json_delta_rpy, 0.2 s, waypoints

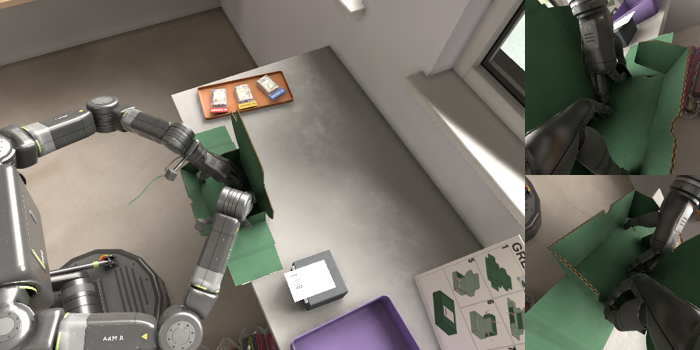R 625 -109 792, 26 -37 -89, 8 93 -36, 42, tips 20 45 123, 22 58 122, 1 147 108, -16 133 108, -28 100 105. L 591 47 775, 3 -1 -100, -73 68 -3, 96, tips 12 10 122, 21 -106 124, 3 -108 125, -13 -107 122, -28 -104 102. Base. Camera 480 -507 1817, 21 45 -87, 92 -40 1

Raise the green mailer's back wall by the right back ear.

{"right": {"position": {"x": 1.1, "y": -1.7, "z": -9.7}, "rotation": {"roll": -1.8, "pitch": 0.5, "yaw": 1.9}, "grip": 0.29, "thumb": {"thumb_x": -0.7, "thumb_y": 22.9, "thumb_z": -11.8}, "index": {"index_x": -0.8, "index_y": -13.4, "index_z": -5.0}, "middle": {"middle_x": 5.1, "middle_y": -3.2, "middle_z": 3.1}, "ring": {"ring_x": 0.1, "ring_y": 0.1, "ring_z": -0.1}, "little": {"little_x": 0.1, "little_y": 0.2, "little_z": 0.0}}, "left": {"position": {"x": -6.7, "y": 1.2, "z": -12.3}, "rotation": {"roll": 0.6, "pitch": 1.7, "yaw": 2.9}, "grip": 0.90, "thumb": {"thumb_x": 7.7, "thumb_y": -2.8, "thumb_z": 1.0}, "index": {"index_x": -0.1, "index_y": 0.0, "index_z": 0.2}, "middle": {"middle_x": -2.0, "middle_y": 10.9, "middle_z": 2.3}, "ring": {"ring_x": 0.1, "ring_y": 0.0, "ring_z": 0.0}, "little": {"little_x": 0.1, "little_y": 0.3, "little_z": 0.6}}, "base": {"forward": 0.0, "left": -0.1, "turn_left": 0.0}}
